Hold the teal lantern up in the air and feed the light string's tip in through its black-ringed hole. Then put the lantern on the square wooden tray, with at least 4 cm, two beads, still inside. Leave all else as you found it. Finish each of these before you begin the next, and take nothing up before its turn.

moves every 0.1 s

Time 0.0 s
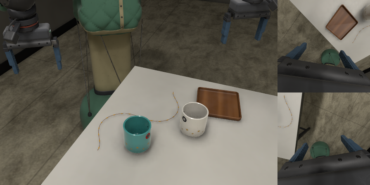C538 R427601406500600500402500480110e317562467 L583594439500600500402500480110e646557548

R499499501 L499498501500500500492
L497499498500498500500
L492500494499495499484
L485502487498491499500
L477503479497487499492
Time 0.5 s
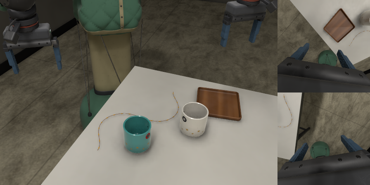C538 R427601406500600500402500480110e317562467 L579595434501600498405500470086e644557544

L470505472496482498500
L464507467495478497492e477495457
L462507465494477497500
L461506464494476497492
L463507466495476496500
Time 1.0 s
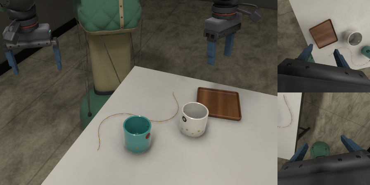C538 R427601406500600500402500480110e317562467 L560599415509599492426501433070e633554524

L463507465496476496492e463497451
R501498501 L463507465496476496500e460496452
L464506466496477495492e457498453
L463507466496476494500e452500452
L464506467497476495491e449501454
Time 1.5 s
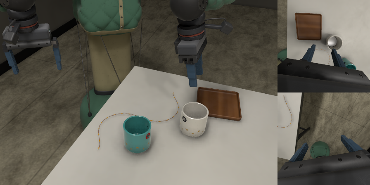C538 R427601406500600500402500480110e317562467 L539604396522597493463501407045e612551499

L463506467497476495500e445502455
L464507467498477494492e441505456
L463507467499477494500e436506458
L464506468499476494492
R501498502 L464506468499476494500
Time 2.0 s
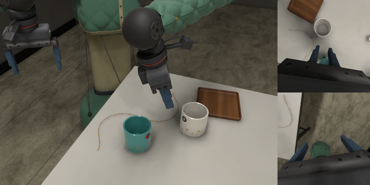C538 R427601406500600500402500480110e318562467 L519609377534594504508501400029e581552478

L464506468500477494500
L466506471500478495500
L470505475500481495500e422514478
L479503482500486496500
L486500489500491498500
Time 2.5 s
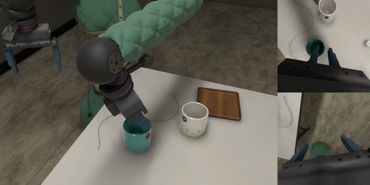C538 R427601406500600500402500480110e318562467 L503612362538591518542500409029e546556465

L493500494500495499500
hold
hold
hold
L501499502
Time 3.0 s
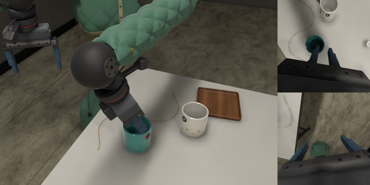C538 R427601406500600500402500480110e318562467 L501612361538590519545500411029e540558464

L502503502
L504509503500499500500
L505516504
L507520504
L507522504
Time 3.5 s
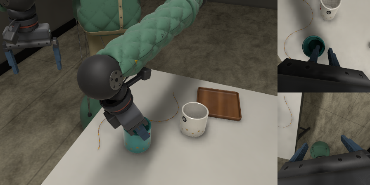C538 R427601406500600500402500480110e318562467 L504621362538590520546500411029e542562464

L506520504
L503515504
L502508503500499500471e488509497
Re503504497 L502503502
Le486507498
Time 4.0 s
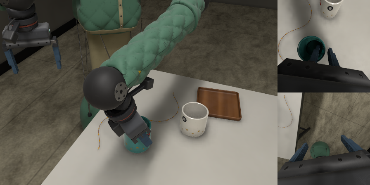C538 R427602406500600500402500480110e317561467 L505627362538590520546500411016e544565464

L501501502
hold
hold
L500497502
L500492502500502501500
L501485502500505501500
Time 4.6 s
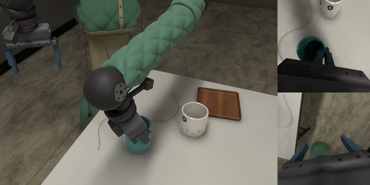C538 R427601406500600500402500480110e318562467 L505626362538590519545500411007e545565464

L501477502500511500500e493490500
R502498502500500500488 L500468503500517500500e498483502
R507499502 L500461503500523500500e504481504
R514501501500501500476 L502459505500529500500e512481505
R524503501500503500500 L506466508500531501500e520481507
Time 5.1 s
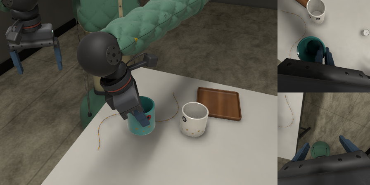C538 R430602406500600500402500481089e320562465 L505610363543590504510500400007e553553467

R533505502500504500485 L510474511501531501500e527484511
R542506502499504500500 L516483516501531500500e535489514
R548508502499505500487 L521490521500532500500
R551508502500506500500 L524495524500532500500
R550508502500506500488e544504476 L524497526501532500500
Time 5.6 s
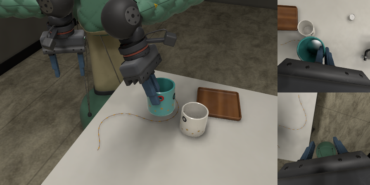C538 R453606407500600500401500490061e336563454 L514602372537590478451499413007e579544478

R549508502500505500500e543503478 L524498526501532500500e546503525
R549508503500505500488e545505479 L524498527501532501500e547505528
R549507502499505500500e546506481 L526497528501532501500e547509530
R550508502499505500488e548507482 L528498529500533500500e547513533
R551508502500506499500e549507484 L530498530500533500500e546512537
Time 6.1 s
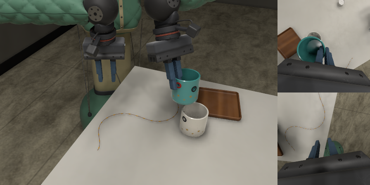C538 R479611407499600500400499500025e359563445 L527602387518590461409500458007e608545497

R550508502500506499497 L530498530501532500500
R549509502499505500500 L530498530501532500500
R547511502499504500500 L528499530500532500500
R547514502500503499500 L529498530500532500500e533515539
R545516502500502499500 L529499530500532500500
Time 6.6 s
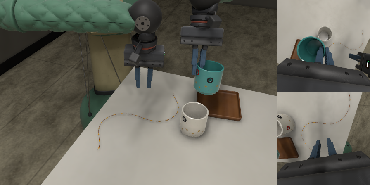C538 R507618408500600500400500509022e384566439 L544602403492591458402500518007e631552522

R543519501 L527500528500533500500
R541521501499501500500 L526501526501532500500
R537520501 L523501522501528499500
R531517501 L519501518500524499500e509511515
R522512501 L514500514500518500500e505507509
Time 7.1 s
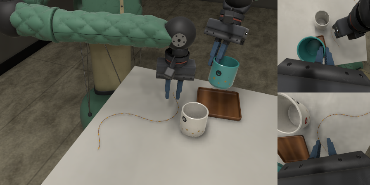C538 R529629408499600500401499510022e405571438 L558604416472591469426500567007e642559539

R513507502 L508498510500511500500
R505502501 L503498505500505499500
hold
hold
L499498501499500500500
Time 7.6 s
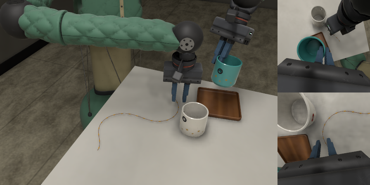C538 R533631408500600500401500510022e409573438 L560604418469591472433500575007e643560541

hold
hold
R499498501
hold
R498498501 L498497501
